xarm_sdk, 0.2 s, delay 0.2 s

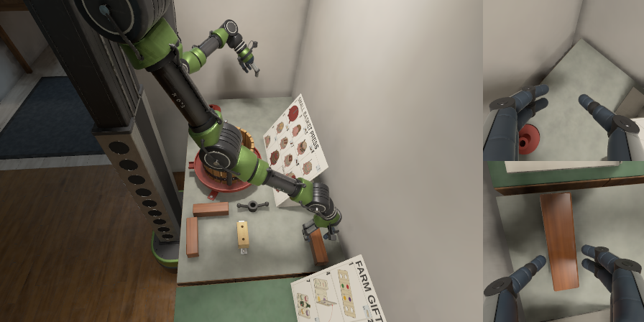R 555 -364 46, -11 -14 -98, -99 3 10, 54, tips 0 -36 145, 12 35 147, -12 35 147. L 390 440 241, 35 25 -90, 58 -81 0, 45, tips 0 31 145, 12 -30 147, -12 -30 146. Base. Camera 235 -713 950, 6 63 -78, 100 -8 1
right.set_servo_cartesian([555.0, -364.0, 46.1, 174.0, -8.3, -90.8])
right.set_gripper_position(361)
right.move_thumb(0.0, -35.5, 145.1)
right.move_index(11.5, 35.2, 146.8)
right.move_middle(-11.5, 35.2, 146.6)
left.set_servo_cartesian([389.5, 439.5, 241.1, -179.8, -25.3, 35.4])
left.set_gripper_position(301)
left.move_thumb(0.0, 31.5, 145.3)
left.move_index(11.5, -30.2, 146.5)
left.move_middle(-11.5, -30.4, 146.3)
base.move(0.0, 0.0, 0.0)

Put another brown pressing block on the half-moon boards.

right.set_servo_cartesian([555.2, -364.4, 39.4, 174.2, -8.3, -90.8])
right.set_gripper_position(267)
right.move_thumb(0.0, -29.1, 145.2)
right.move_index(11.5, 27.5, 146.8)
right.move_middle(-11.5, 27.5, 146.6)
left.set_servo_cartesian([389.5, 439.6, 241.1, -179.8, -25.3, 35.3])
left.set_gripper_position(300)
left.move_thumb(0.0, 31.1, 145.4)
left.move_index(11.5, -29.6, 146.4)
left.move_middle(-11.5, -30.6, 146.3)
base.move(0.2, -0.1, 0.0)
